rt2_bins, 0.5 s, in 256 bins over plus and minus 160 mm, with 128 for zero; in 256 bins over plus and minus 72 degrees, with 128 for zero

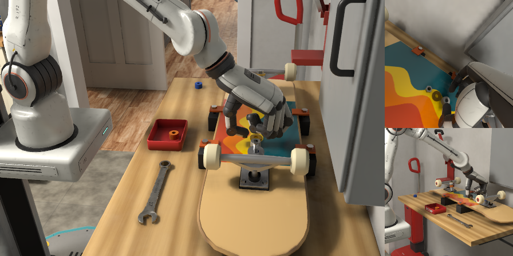R 642 -84 74, 0 1 -100, 100 -1 0, 18, tips 24 38 155, 24 95 156, 9 62 105, -14 57 94, -31 55 84. Base. Camera 647 -903 573, -16 85 -50, 99 16 -4

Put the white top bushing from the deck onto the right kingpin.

0 127 128 114 128 128 128 220 128 128 128 128 128 128 128 128 128 128 128 128 128 128 128 128 128 128
